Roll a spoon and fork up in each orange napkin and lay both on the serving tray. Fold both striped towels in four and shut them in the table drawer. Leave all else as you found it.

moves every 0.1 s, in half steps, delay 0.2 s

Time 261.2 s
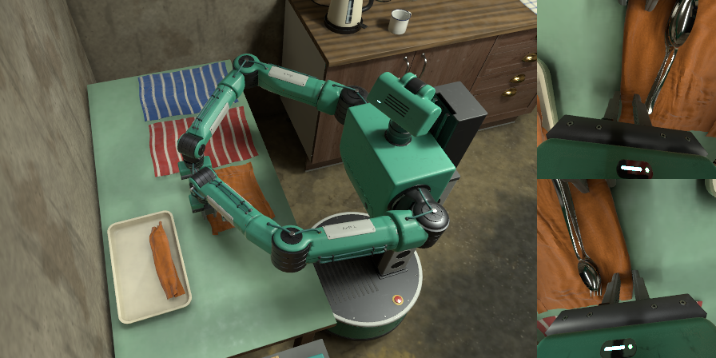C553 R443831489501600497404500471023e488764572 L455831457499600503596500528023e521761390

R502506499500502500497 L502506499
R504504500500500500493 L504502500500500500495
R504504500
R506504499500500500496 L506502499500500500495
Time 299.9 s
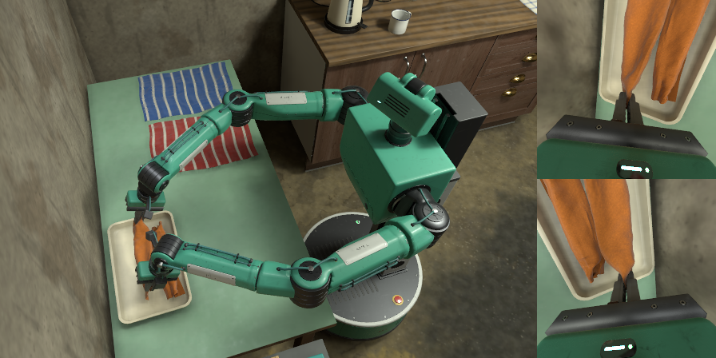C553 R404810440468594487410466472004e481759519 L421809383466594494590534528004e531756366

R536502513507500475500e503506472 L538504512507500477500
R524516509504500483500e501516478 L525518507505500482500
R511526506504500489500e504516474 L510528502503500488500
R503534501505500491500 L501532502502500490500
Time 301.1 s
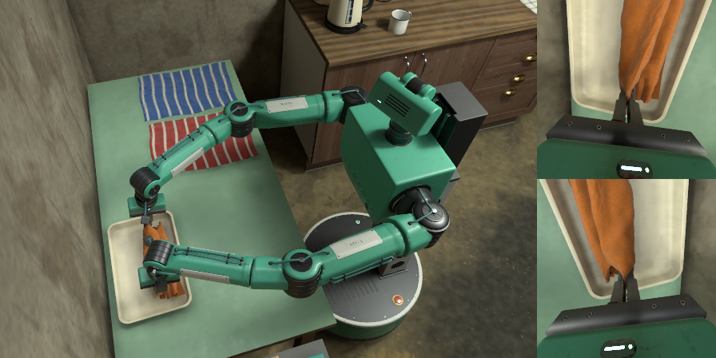C553 R404820440482598491407480470004e483764510 L422819383480598497594520529004e526763374

R473516492494500516500 L473516492495500518500
R473516492494500516500 L472516491495498518500
R474512492496500515500 L474514490496498515500
R474510492496500515500 L474510492495500513500
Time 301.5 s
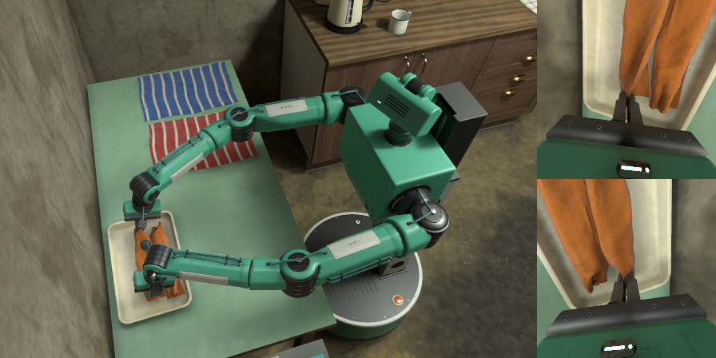C553 R398824438471595487409469471004e483767508 L415823381469595494591532528004e526766375

R473506492496500515500 L472506491495500513500
R472504491496500515500 L470502491496500515500
R470502491495500513500 L472502491496500515500
R472502491495500513500 L474502490497500512500
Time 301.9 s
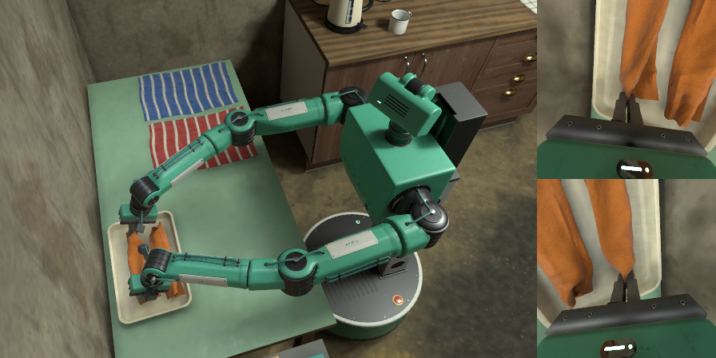C553 R392826436463592485413460472004e483769506 L409826379461592491588540527004e524768378

R482500493498500510500 L480502494498500510500
R494500501
hold
hold
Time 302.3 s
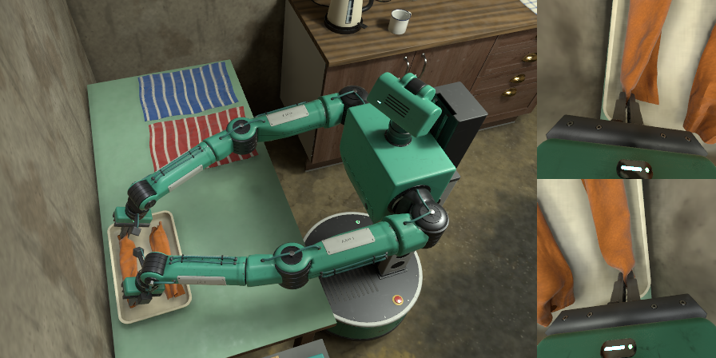C553 R385827434455588482416452474004e486772498 L403827377453588489584548526004e522772384

hold
hold
hold
R508496503 L508496503
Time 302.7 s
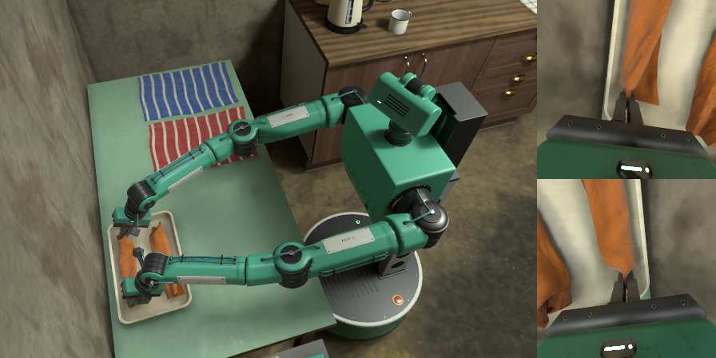C553 R385827434455588483416452474004e486772499 L403827377453588489584548526004e522772384

hold
hold
hold
R506496504497500508500 L507498501497500508500
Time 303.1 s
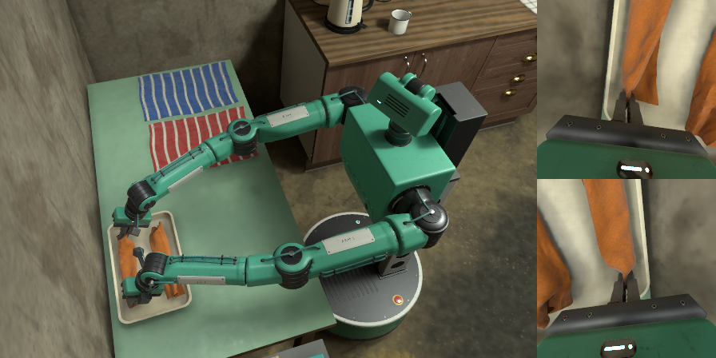C553 R385827434455588483416452474004e486772499 L403827377453588489584548526004e523771383

R511498504494500516500 L512500501496500515500
R512500508494500520500e480494568 L514500502494500520500e523486438
R513502505494500520500e488490553 L513498505494500522500
R511500504494500520500 L512498503494500520500
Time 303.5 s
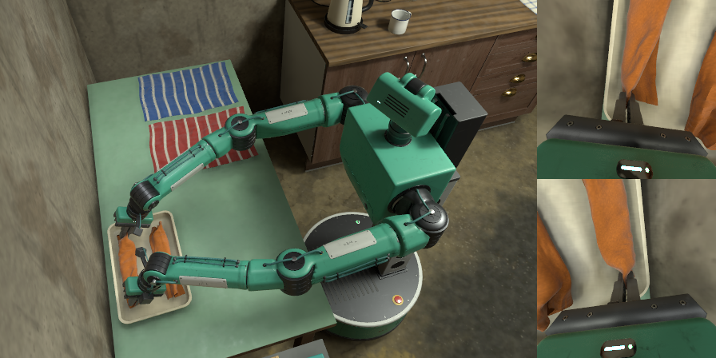C553 R386827434449584481420445475004e482771511 L404827377447584487580554525004e526769373

R510500502495500518500 L510500502496500515500
R507500501496500511500 L508500503498500510500
L503500503
hold
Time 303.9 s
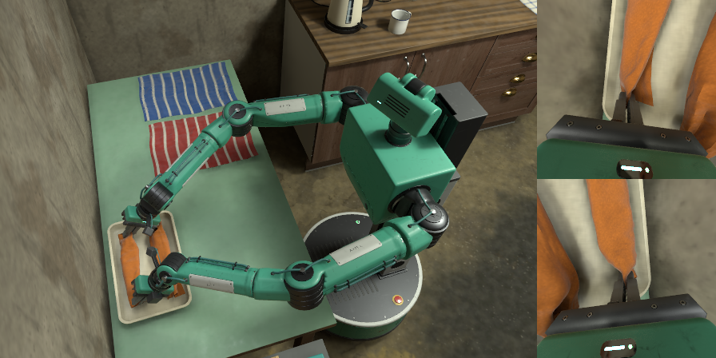C553 R388828435438576478428435477004e481768518 L405828378437576484572565523004e530766366

hold
hold
hold
R501498502
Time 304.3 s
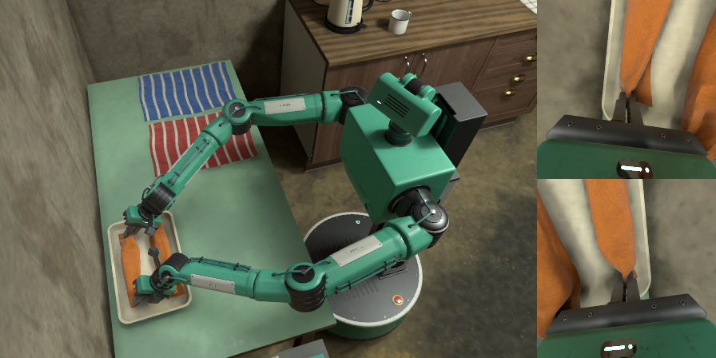C553 R388828435438575477428434478004e481768519 L405828378436575484572566523004e530767366

R500498500 L500496500
R500498500
hold
hold
hold
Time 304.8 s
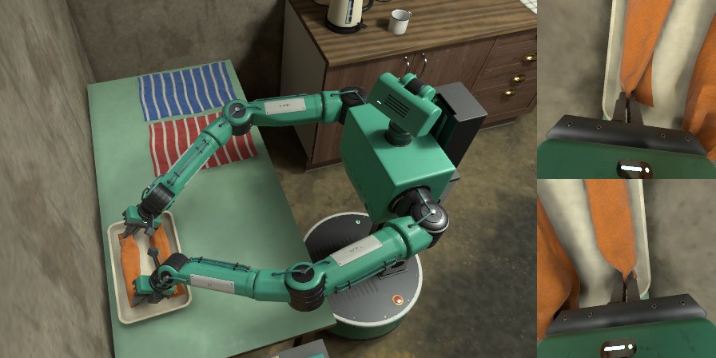C553 R388828435438575477428434478004e481769518 L405828378436575484572566523004e530767367

R503496501500500500510 L503498501500500500510
R501496502500500500508 L502496499500500500507
R500494500 L500496500
R500494500500500500504 L500494500498500501503
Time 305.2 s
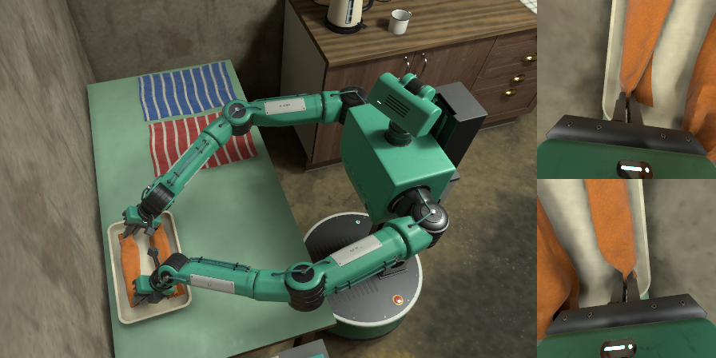C553 R388828435438575477428434478013e481769518 L405828378436575484572566523014e530767367

hold
R503494501 L503494501
R508488503 L508488503
R511482506 L514480502
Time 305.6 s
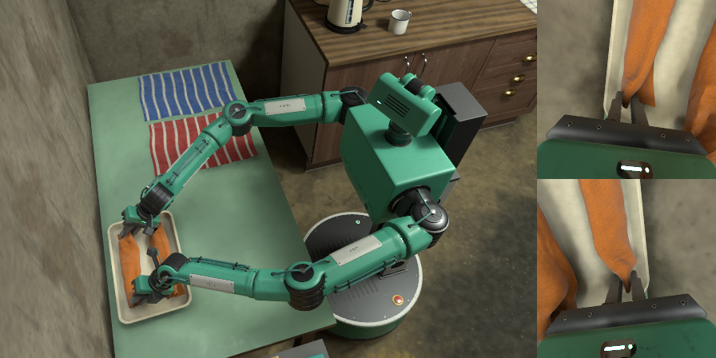C553 R387827435438576477428435478016e481769517 L405827378436575484572566522016e529767367

R517476510 L521474502
R520472511500500500503 L523472503
R522470510 L524470505
R520472511 L523472503
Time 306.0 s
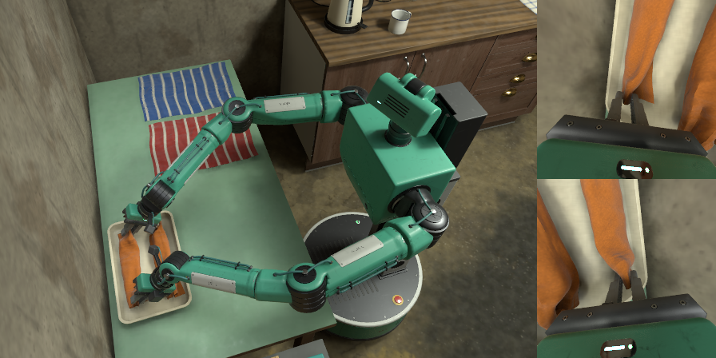C553 R389824436438575477428434478016e480765522 L407824378436575483572566522016e532763363

R519474509 L521474504
R519476509 L521476504502500499504
R527466517502500495500e501476517 L528466505504502494500e510480487
R536456523503500488504e502466523 L541454508503502488500e514468487
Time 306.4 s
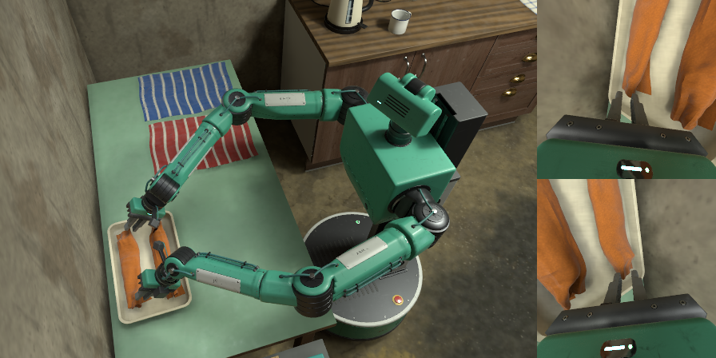C553 R393818438438575477428434478019e480762527 L411818379436575483572566522016e535759359

R545446528504502483500 L552444510504502483500e514462487
R550446528505502481500 L555446511505502481504
R546450530505502482500 L552450510507502482500
R546456530505502482500 L552456510505502482500
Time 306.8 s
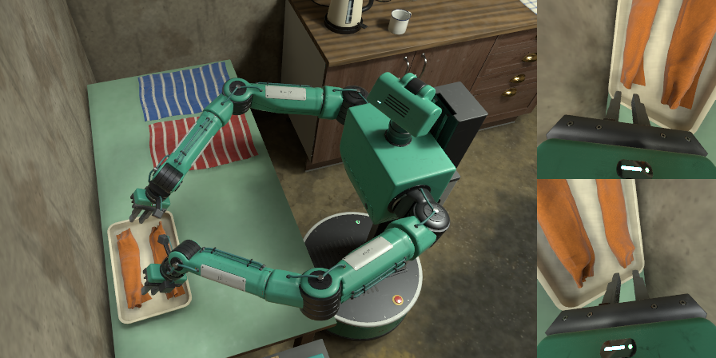C553 R401809442445581480422441477023e481754533 L420809380443581486578559523024e539751355

R546460534506502484500 L555460511504502483500
R549464537506500484500 L559464511504500483500
R554468544505500481500e506478534 L565468513505500482500e519476487
R561470550506500478500e507478536 L573468516506500480500e519476487
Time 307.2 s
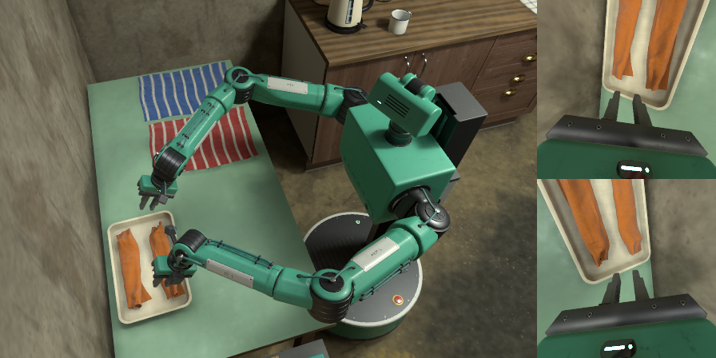C553 R410801449455588484416452475023e482748540 L431801382453588490584548524024e543746351

R565466554507500475500e509480540 L580466517507500475500e520478487
R569466557508500474500e511484539 L584466518508500474500e520482485
R566466556507500475500e510484537 L582466517508500474500e519482489
R565468552507500475500 L577468516507500475500e517484490
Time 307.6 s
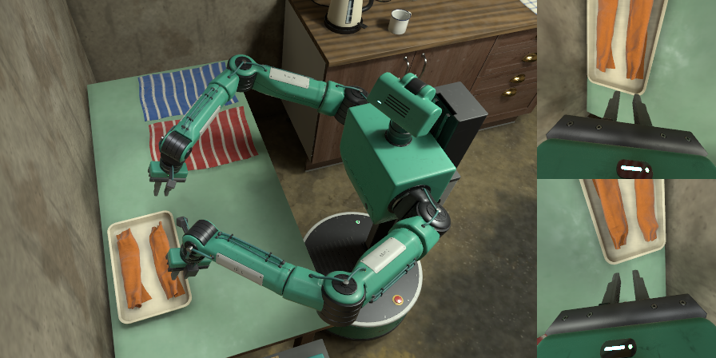C553 R422794460469594487409467473023e484743550 L446794385467594494591533527024e549740347

R558468547506500480500 L570468515506500478500e514488492
R549474542505500482500 L561474515505500482500e514488492
R531484526 L538484507
hold
